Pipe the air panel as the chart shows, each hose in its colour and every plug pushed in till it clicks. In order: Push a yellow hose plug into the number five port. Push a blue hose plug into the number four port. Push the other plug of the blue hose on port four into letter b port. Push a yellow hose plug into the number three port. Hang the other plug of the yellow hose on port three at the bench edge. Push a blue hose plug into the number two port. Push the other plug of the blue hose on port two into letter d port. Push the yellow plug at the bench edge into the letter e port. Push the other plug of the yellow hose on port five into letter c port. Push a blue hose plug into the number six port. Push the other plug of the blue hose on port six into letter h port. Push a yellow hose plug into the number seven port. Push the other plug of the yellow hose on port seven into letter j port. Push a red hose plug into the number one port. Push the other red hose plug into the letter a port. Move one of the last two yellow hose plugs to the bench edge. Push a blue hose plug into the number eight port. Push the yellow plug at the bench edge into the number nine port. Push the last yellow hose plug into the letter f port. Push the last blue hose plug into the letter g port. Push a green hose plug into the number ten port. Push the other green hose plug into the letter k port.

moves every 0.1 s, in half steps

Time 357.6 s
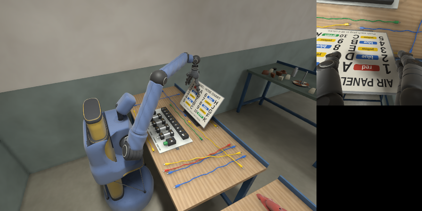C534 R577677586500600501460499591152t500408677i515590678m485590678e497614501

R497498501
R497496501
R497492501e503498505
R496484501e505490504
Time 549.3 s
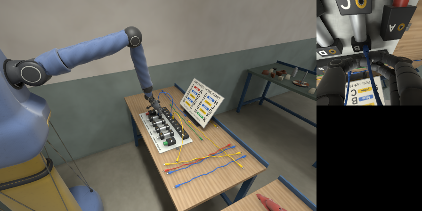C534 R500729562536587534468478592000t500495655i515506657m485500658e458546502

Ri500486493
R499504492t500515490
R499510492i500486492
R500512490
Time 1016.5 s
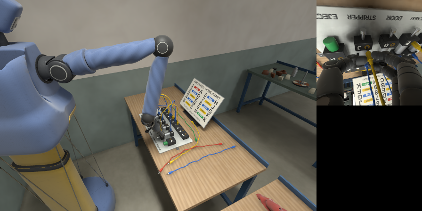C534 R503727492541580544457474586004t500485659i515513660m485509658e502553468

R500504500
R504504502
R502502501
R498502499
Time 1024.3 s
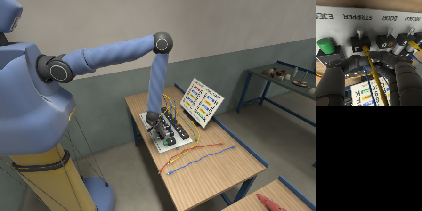C534 R504728494529584546458468585000t500492657i515508659m485499656e501548468

R497510497
Rt500518486
hold
hold
R498508495
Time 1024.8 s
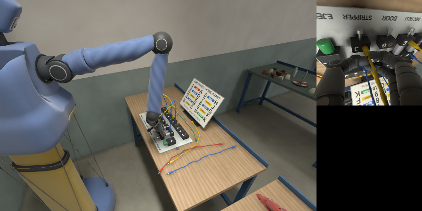C534 R504728494529584546458468585000t500492657i515508659m485499656e501548468

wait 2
Rt500515489i500483491m500492495
Rt500502496i500496497m500506501
Rt500488502i500511501m500516503
Rt500481504i500516502m500521504
Rt500480505i500517502
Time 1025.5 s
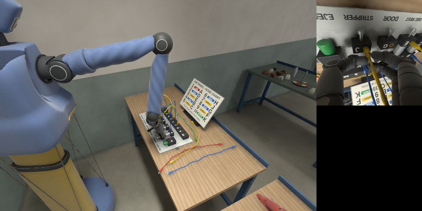C534 R504730494529584546458468585009t500482658i515516660m485512658e502549468

Rt500487501i500510501m500513502
Rt500497499i500503500
Rt500502498
hold
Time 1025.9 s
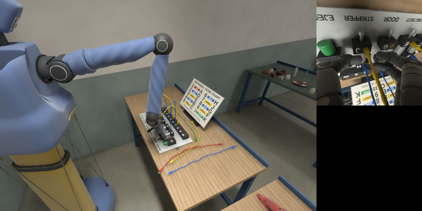C534 R504730494529584546458468585031t500472659i515526660m485524660e502550468

hold
hold
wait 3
R493492497
R483480495
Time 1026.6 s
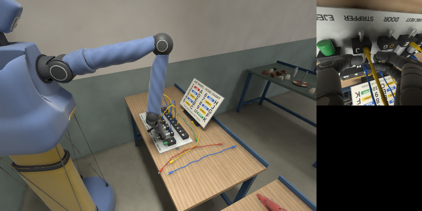C534 R503729494529584546458468585029t500473658i515525660m485525660e502549468

R471462492
R463444489
R462424486497500501500
R466406488493500506500e468394499
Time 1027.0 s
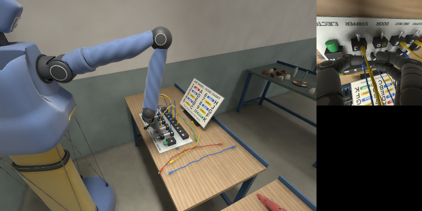C534 R497719492529584545458469585029t500473658i515525660m485525660e499540469

R473400491487500510500
R483404495478500515500
R490410498473500517500
R497410501470500520500
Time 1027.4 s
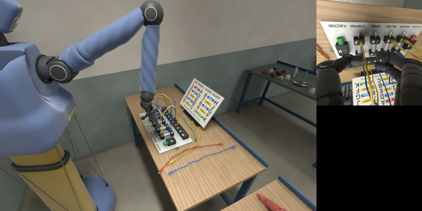C534 R493702490524590536460476588029t500473658i515525660m485525660e487511472

R498408504466500523500e413374571
R503402503464500524500e406384584
R505398504463500525500e404400583
R505404504469500522500e414424568
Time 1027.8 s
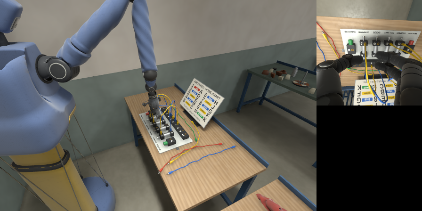C534 R493681490508599511462492592029t500473658i515525660m485525660e468486486

R504416502476500516500e433444550
R504436500487500510500e455464529
R505454498
R502474496
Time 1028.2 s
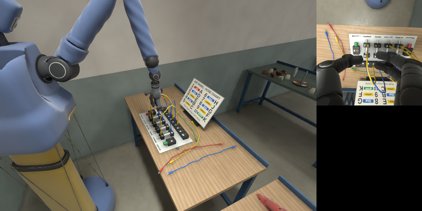C534 R493668491501600501463500593029t500473658i515525660m485525660e455475493

R499488497497500501500
hold
R498498499500500500500
hold
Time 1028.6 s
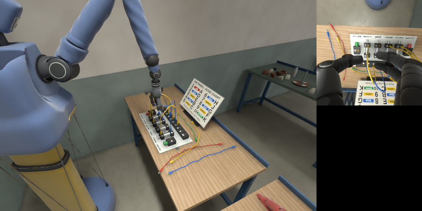C534 R494666491500600499463500593029t500473658i515525660m485525660e454475493

hold
R504496485500496500500
R515494470500492500500
R528496451500480500500
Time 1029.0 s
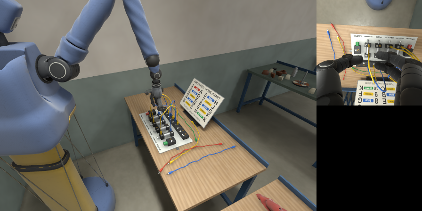C534 R495666488500600500460500592029t500473658i515525660m485525660e455475492

R540500437500464500500
R551506426500444500500e536534498
R559512423500428500500e544542504
R563516425500418500500e550550506
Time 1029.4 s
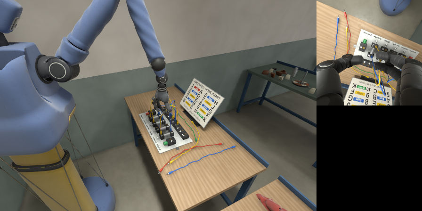C534 R504667476500600500435500576029t500473658i515525660m485525660e460479491

R564518427500414500500e552556505
R562520431500410500500e553560509
R561522435501408498500e553564509
R562524437501408498500e553568508
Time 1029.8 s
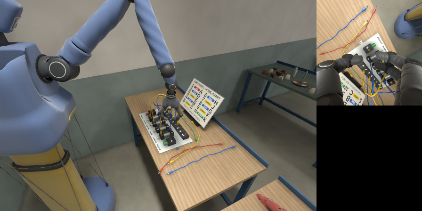C534 R519672460499600500401499514029t500473658i515525660m485525660e469490492

R561526439501408498500e554574506
R563526440501406498500
R563528440501406498500
R565530441501408498500
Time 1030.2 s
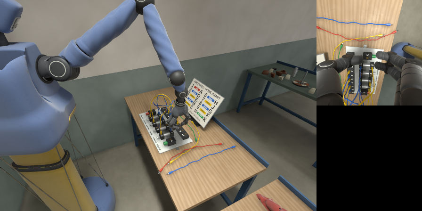C534 R533678448499600500414499449029t500473658i515525660m485525660e479504493

R565532439501412498500
R570536439501416498500e555596489
R570538439501420498500
R566534443501432498500
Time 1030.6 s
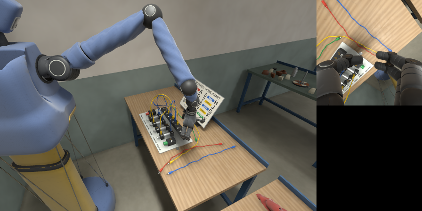C534 R548686436499600500459500409029t500473658i515525660m485525660e489521492

R558530451501448498500
R545522461499468497500
R532516472499486497500
R516508483501496498500
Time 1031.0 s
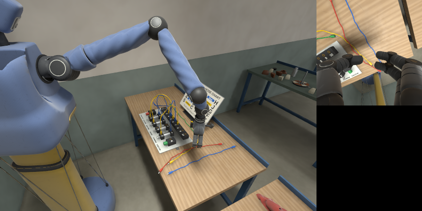C534 R557692428499600500484500401029t500473658i515525660m485525660e495533487

hold
R498498499
hold
hold
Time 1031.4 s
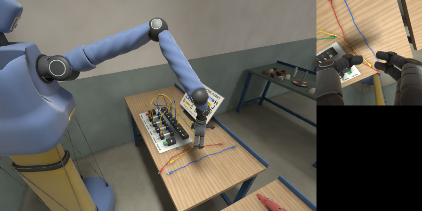C534 R559692427500600500485500401029t500473658i515525660m485525660e496534486

hold
hold
B498497502
B496492505
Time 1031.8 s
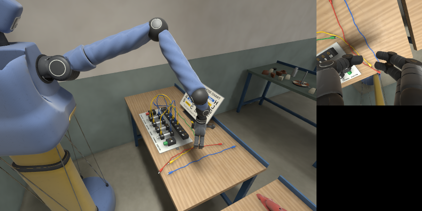C534 R559692427500600500485500401029t500473658i515525660m485525660e496534486

B493487508
B491483511
B489479514
B487475516
